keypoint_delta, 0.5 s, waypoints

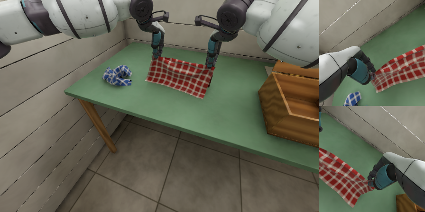R 231 286 551, 1 100 1, 32 -1 95, 0, tips 20 45 154, 30 62 155, 5 60 154. L -12 286 638, -1 100 -1, -33 -1 -94, 0, tips 22 -50 151, 30 -67 154, 6 -65 153. Base. Camera 442, 0 72 69, 100 0 0

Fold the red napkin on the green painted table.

R475559423499499496502499504t503518494i499489496m501496498 L471558424501501502500501502t501492497i500508497m500501500 B500500500
